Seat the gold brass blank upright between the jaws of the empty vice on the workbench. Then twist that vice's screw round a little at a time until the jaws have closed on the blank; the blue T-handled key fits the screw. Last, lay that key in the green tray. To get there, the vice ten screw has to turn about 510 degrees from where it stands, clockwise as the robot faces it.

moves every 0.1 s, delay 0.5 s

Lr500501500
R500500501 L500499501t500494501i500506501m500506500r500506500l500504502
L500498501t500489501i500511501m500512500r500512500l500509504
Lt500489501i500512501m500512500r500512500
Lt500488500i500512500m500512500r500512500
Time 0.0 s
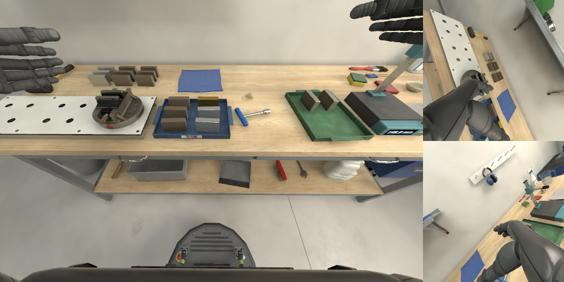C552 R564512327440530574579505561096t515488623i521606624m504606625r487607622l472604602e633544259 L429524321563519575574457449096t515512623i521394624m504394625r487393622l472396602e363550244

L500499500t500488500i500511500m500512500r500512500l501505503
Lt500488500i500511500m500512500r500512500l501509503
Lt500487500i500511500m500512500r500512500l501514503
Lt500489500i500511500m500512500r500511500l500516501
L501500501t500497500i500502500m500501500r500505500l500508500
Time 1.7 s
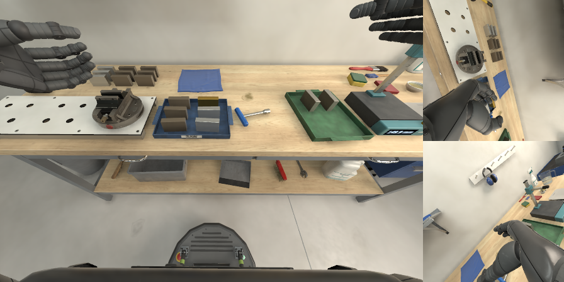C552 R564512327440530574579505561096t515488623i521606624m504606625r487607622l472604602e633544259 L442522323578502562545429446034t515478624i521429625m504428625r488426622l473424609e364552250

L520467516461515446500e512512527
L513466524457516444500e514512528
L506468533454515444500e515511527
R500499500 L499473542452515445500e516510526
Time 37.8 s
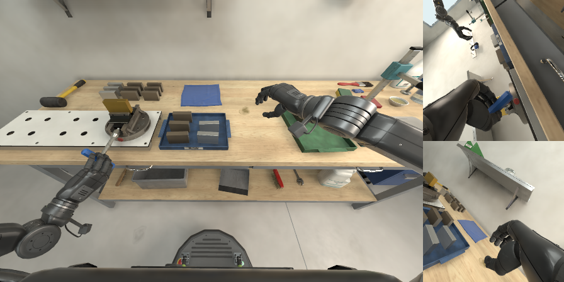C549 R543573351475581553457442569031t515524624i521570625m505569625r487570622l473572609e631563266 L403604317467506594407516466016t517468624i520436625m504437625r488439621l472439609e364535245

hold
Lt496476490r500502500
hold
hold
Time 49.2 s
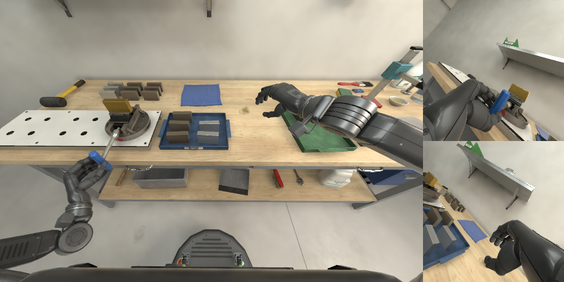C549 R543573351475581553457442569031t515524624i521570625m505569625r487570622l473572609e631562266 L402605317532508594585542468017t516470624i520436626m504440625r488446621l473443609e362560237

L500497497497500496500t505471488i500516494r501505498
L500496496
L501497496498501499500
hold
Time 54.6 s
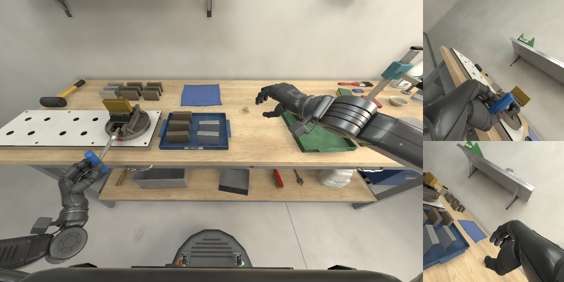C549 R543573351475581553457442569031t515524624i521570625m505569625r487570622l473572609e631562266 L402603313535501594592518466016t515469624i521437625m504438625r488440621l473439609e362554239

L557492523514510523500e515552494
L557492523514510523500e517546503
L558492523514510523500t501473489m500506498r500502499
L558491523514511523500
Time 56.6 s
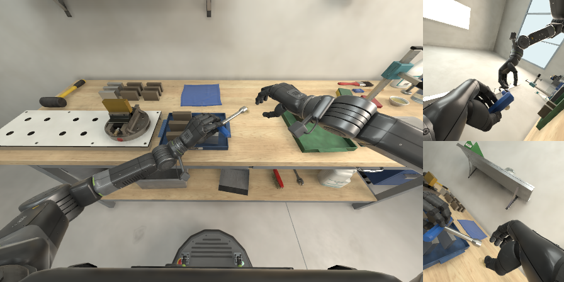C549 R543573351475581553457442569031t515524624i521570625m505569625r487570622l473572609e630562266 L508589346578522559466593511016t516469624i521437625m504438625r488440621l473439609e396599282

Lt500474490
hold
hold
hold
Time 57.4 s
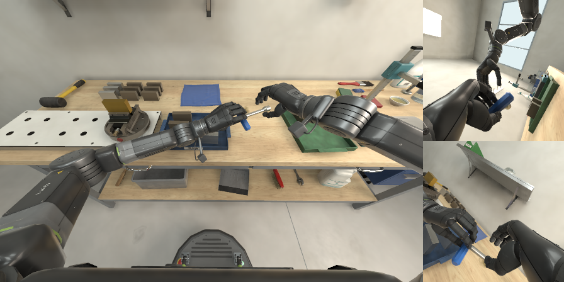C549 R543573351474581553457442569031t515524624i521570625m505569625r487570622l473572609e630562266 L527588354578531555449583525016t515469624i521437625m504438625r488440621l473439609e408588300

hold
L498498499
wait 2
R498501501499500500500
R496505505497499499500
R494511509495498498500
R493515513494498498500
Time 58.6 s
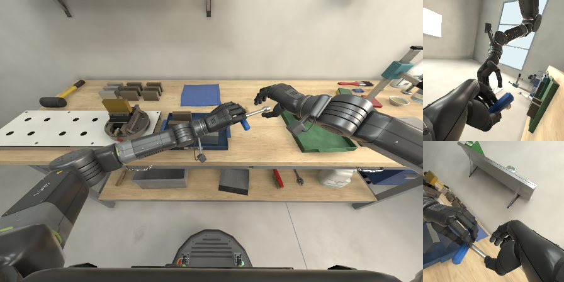C549 R542576354475583549456445571031t515524624i521570625m505569625r487570622l473572609e629563269 L527587354578531555449583525016t515469624i521437625m504438625r488440621l473439609e408588300

R496509504t500508500i500493500m499492500r500490499l500492500
R497504502500500500500t500511500i500489500m500488500r500488500l500488500
R498501500t500511500i500489500m500495500r500495500l500489500 Lt500474490m501507497r500502500
R499500499t500503500i500496500m500495500r500495500l500494500
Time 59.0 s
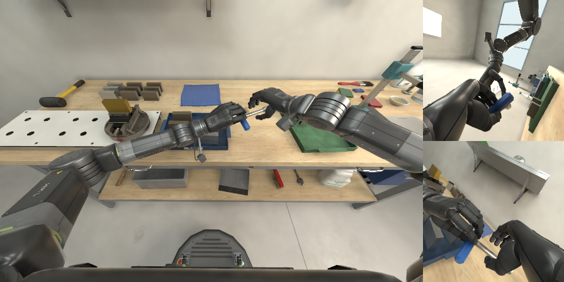C549 R539584359475587543454450573031t515524624i521570625m505569625r487570622l473572609e626566274 L527587354578531555449583525016t515469624i521437625m504438625r488440621l473439609e408588299

Rt500499500m500499500r500497500l500497500
R499499499t501509497i499495498m500496499r500495500l500497500 Lr500504499
Rt502520492i499490496m500494497
Rt503526489i499487495m500493496
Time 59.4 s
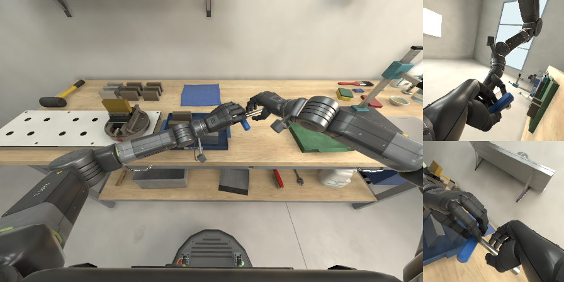C549 R538587360475587543454451573014t515532624i521562625m504560626r487560622l472563610e625567275 L527587354578531555449583525016t515469624i521437625m504438625r488440621l473439609e408588300

Rt502524490r501495498
Rt502524490i499486495m501493497l500499500
hold
R498497498t502523491i500487496
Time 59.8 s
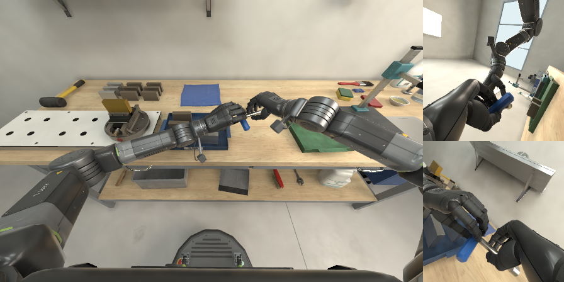C549 R539587361475587543454451573010t515534624i521560625m504558625r487556622l472558610e625567275 L527587354578531555449583525016t515469624i521437625m504438625r487439622l473439609e408588300

R497497497t502522491
Rt502521492i500489496m500494498 Lr501505498
Rt501519493i499490496m500495498r500497499
Rt501518493
Rt501516494i500491497
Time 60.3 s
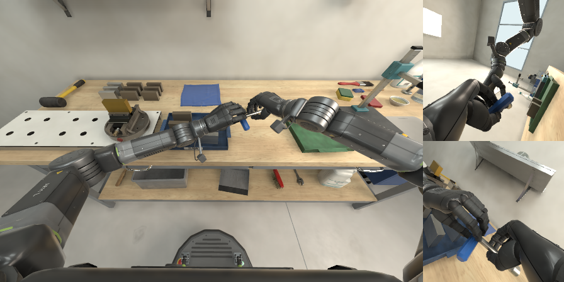C549 R538587360475587543453451573008t515535623i520559625m504557625r487556622l472556610e625568275 L527587354578531555449583525016t515469624i521437625m504438625r487439622l473439609e408588300

Rt501515495i500492497m501496498 Lt500481494i500510497m500505498r500503499
L499499499t500494498i500503499m500502499r500501500
Lt500501500i500499500m500499500r500499500l500499500
Lt500501500i500498500m500498500r500498500l500498500
Rt501517494 L499499499t500501500i500498500m500497500r500497500l500497500
Rt501518494i499491497r501497499 Lt500501500i500497500m500497500r500497500l500497500
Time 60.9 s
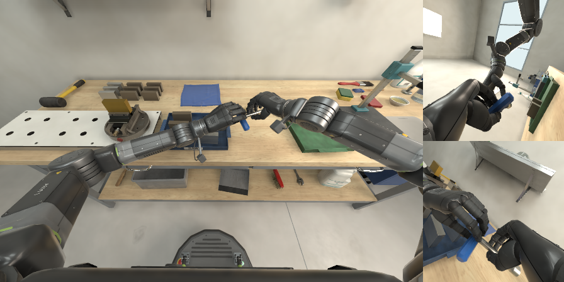C549 R538587360476587543453451573008t515535624i521559625m504557625r487556622l472556610e624567275 L527587353578531555450583525016t515469624i521437625m504438625r487440621l473439609e408588299

L497499498t500506499i500494500m500494500r500492500l500492500
Rt501519493 L494499496t500512499i500488500m500489500r500487500l500489500
L488499494t500517500i500484501m500486501r500488500l499484500
L480498490i500486500m500485500r500485500l500483500
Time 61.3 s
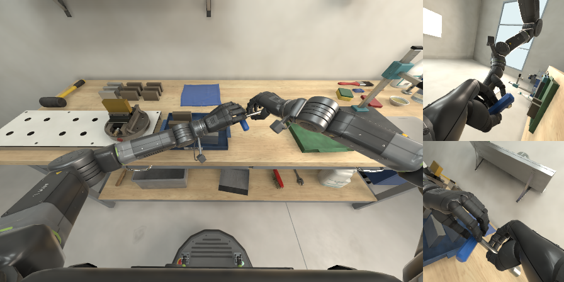C549 R538587360475587543453451573009t515534624i521559625m505557625r487555622l472556610e624568275 L526587353578531555450583525021t515472624i521436625m504437625r487438621l473438609e407588299

R501498499500501500500t500517494 L474498486i500492500
R508499499499503500500 L471498484
R518500499497505500500 L473498485l500498500
R533501499495509500500 L479498488
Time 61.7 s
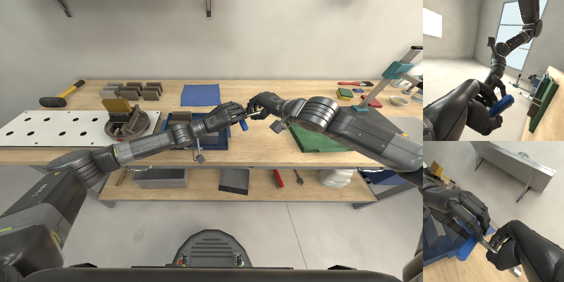C549 R538587360475587543453451573009t516535624i520559625m505557625r488555622l472556610e624568275 L525587353578531555450583525038t515480624i521427625m504428625r487428622l473428609e407588299

R546501499494512499500 L487499492
R556503498493515499500 L494499496
R561504498492516500500 L498499498
R565504498491518500500
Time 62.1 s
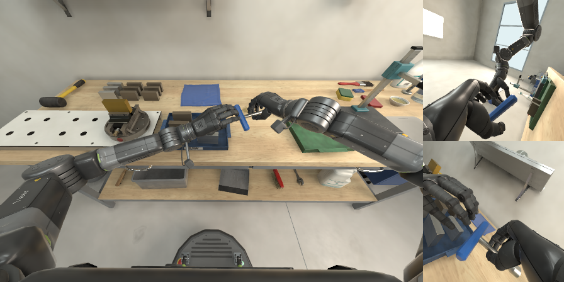C549 R541587360476587543455451575009t516535624i520559625m505557625r488555622l472556610e625567275 L515587347578531555450583525060t514491624i521416625m504416625r487416622l473414609e398587293

R564503499491518499500
R563503499491517499500
R564503499491517499500t499516494i500491497m500497499
R564503499491517499500
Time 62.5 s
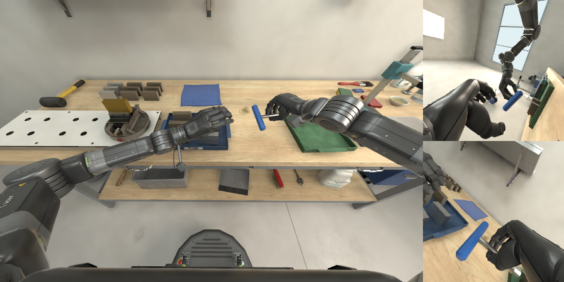C549 R560589360484591538469459586009t516535624i520559625m505557625r488555622l472556610e630564267 L510587345578531555450583525060t514491624i521416625m504415625r487416622l473413609e392585290

R562504499491517499500
R557507499492516499500
R548511499493514499500
R534518499495510499500
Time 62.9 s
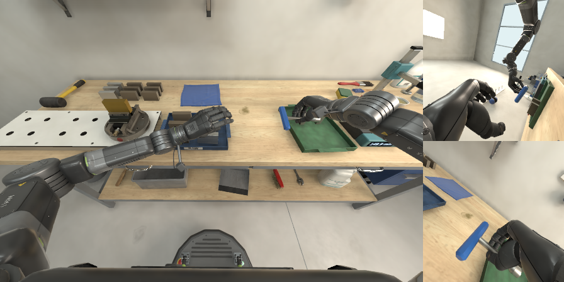C549 R587592360493596529492471595009t516535624i520559625m505557625r488555622l472556610e634560256 L510587345578531555450583525060t514491624i521416625m504415625r487416622l473413609e392585290

R521525499498506500500
R509531499499503500500
R503534499
R499532499e499504503
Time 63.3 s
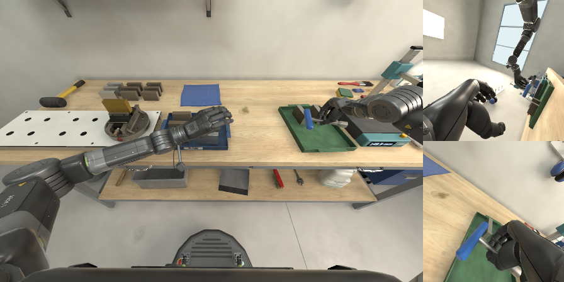C549 R615596359500599516517484597009t515535624i521559625m504558625r488555622l472556610e635558252 L510587345578531555450583525060t514491624i521416625m504415625r487416622l473413609e392585290

R498528499e499503502
R498519499e499503502
R498514498e500501500
R499507499e500501500
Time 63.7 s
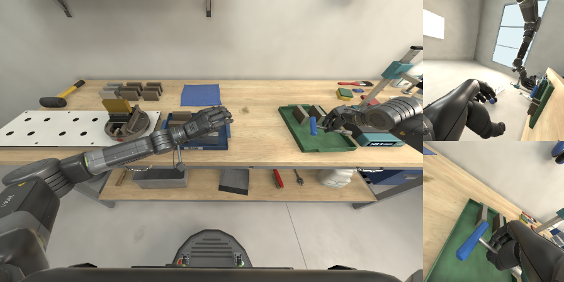C549 R621606359500599513522487597009t515535624i521559625m504558625r488555622l472556610e635559252 L510587345578531555450583525060t514491624i521416625m504415625r487416622l473413609e392585290

R499503499
R499500499
Rt499515495
hold
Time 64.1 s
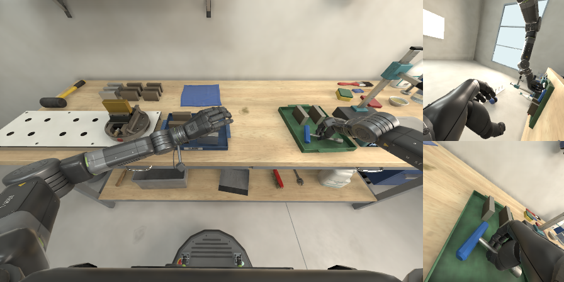C549 R621618359500599514522487597009t515535624i521559625m504558625r488555622l472556610e634561253 L510587345578531555450583525060t514491624i521416625m504415625r487416622l473413609e392585290

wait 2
Rt499514495
Rt499507498i500496499m500498500r500499499
R499498499t500499500i500501500m500501500r500501500
Rl500501500
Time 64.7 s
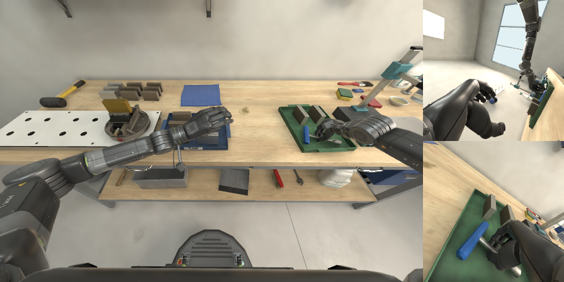C549 R621619359500599514522487597009t515535624i521560626m504558626r488556622l472556610e634561253 L510587345578531555450583525060t514491624i521416625m504415625r487416622l473413609e392585290

Rt500498500i500501500m500502500r500502500l500502500
Rt500498500i500502500m500502500r500502500l500503500
R499497500t500496500i500503500m500503500r500503500l500504500
R499492500t500492500i500507499m500508499r500508500l501508500
R499486500i500505500m500507500r500508500l501508500
R499476499t499496500r500508500l501507500
R499468499t499498500i500502500m500503500r500506500l500507500
R499460499t500494501i500506500m500507500r500509500l500509500
R499456499t500488501i500512500m500512500r500513500l500512500
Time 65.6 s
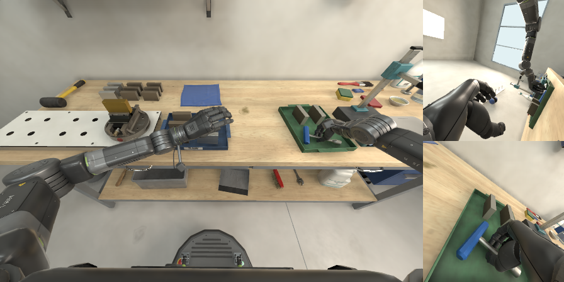C549 R621619359500599514522487597016t516531624i521563626m504561625r488559622l472560610e634561253 L510587345578531555450583525060t514491624i521416625m504415625r487416622l473413609e392585290

R499458499t500485500i500515500m500515500r500515500l500514500
R499463500
R499471500l500506499
R499481500l500503499
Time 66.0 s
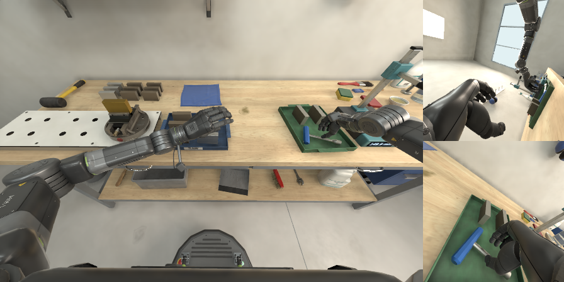C549 R621609359500599514522486597028t515525624i521568625m504568625r487568622l473569610e635559252 L510587345578531555450583525060t514491624i521416625m504415625r487416622l473413609e392585290

R499490499
hold
R499498499
hold
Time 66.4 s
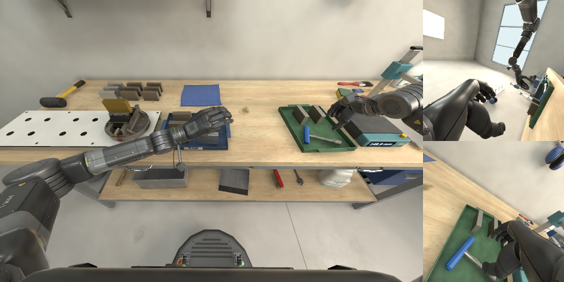C549 R621593359500599514522486597058t515511624i521583625m504584625r487584622l473584610e635557253 L510587345578531555450583525060t514491624i521416625m504415625r487416622l473413609e392585290

hold
hold
hold
hold
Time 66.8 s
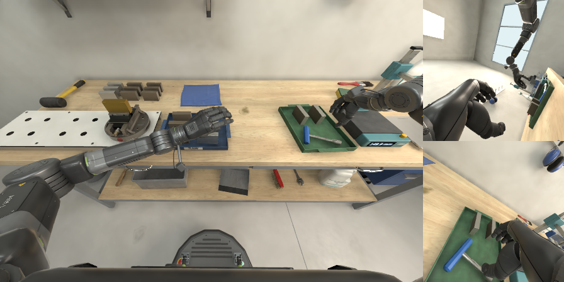C549 R621590359500599514522487597060t515509624i521584625m504584625r487585622l473586609e635556253 L510587345578531555450583525060t514491624i521416625m504415625r487416622l473413609e392585290

hold
hold
hold
hold
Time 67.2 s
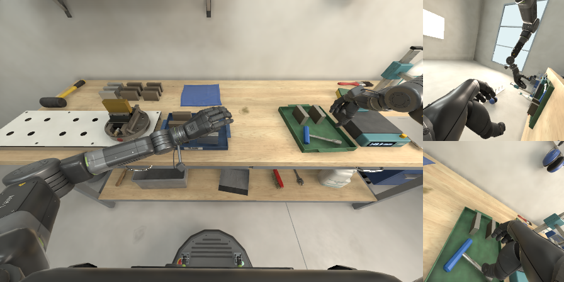C549 R621590359500599514522486597060t515509624i521584625m504584625r487585622l473587609e635556253 L510587345578531555450583525060t514491624i521416625m504415625r487416622l473413609e392585290

hold
hold
